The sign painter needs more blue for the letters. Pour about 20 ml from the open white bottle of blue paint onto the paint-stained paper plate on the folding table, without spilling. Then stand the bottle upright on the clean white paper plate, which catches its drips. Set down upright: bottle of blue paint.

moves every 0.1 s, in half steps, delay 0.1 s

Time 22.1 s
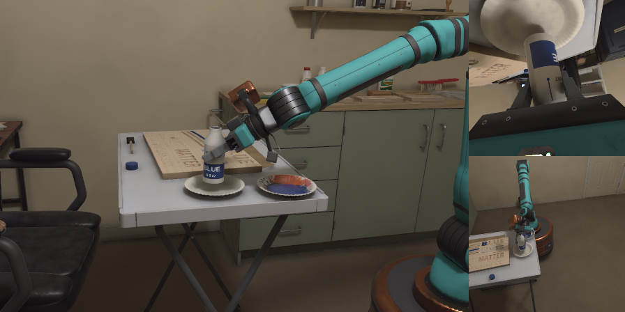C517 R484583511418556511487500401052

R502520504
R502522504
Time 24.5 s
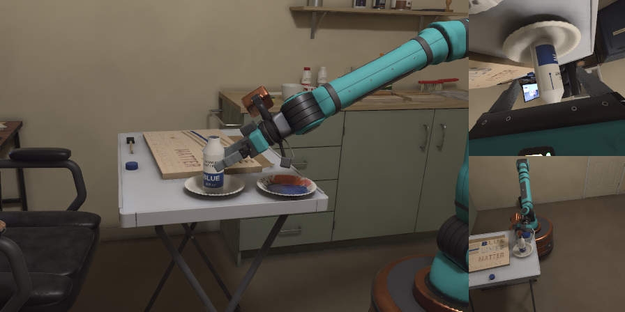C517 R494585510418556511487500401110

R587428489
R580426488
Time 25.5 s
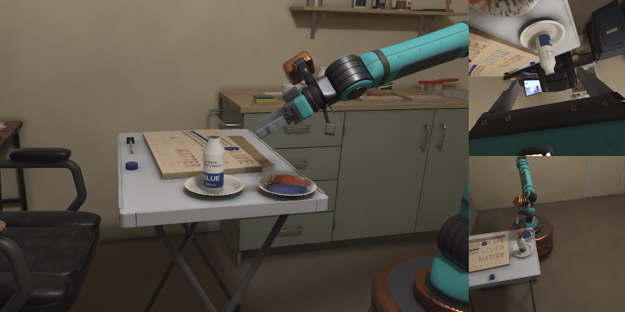C517 R516564507418556511487500401110

hold
hold
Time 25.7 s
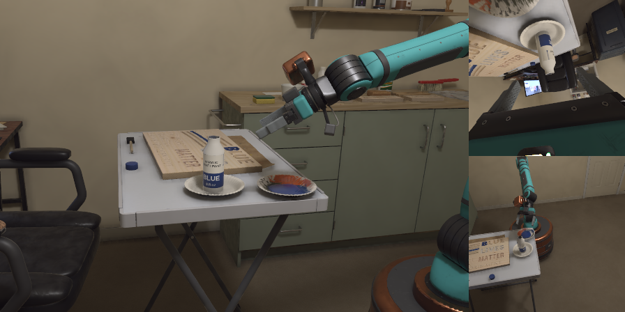C517 R516564507418556511487500401110

hold
hold
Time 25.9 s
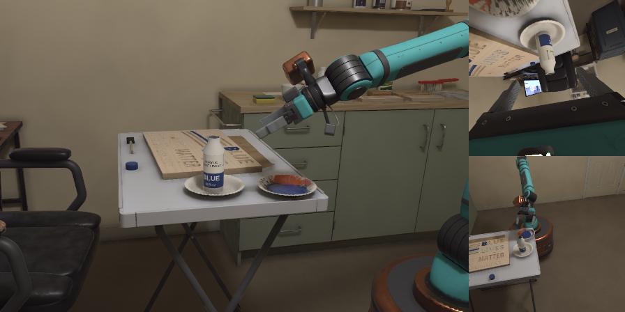C517 R516564507418556511487500401110

hold
hold
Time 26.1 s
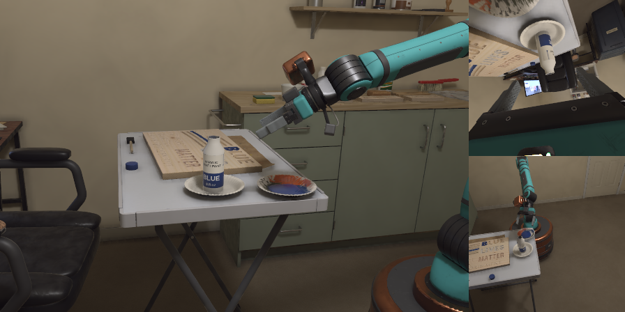C517 R516564507418556511487500401110

hold
hold
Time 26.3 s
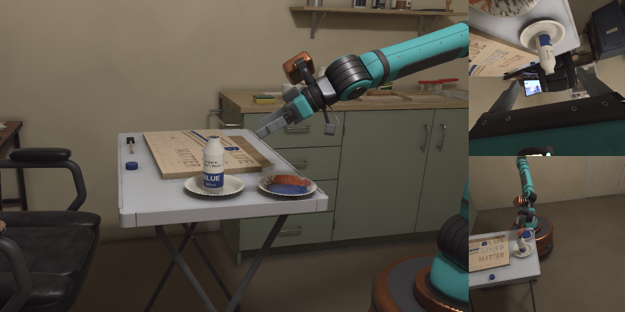C517 R516564507418556511487500401110

hold
hold
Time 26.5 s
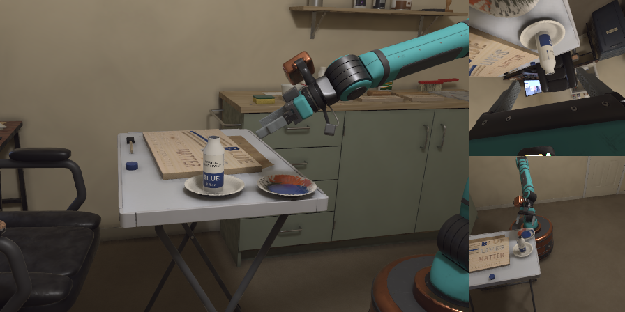C517 R516564507418556511487500401110

hold
hold
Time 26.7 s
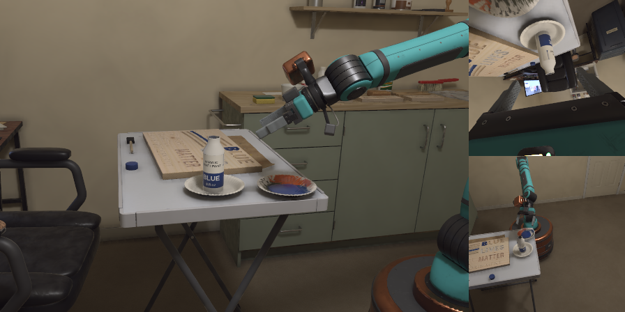C517 R516564507418556511487500401110

done
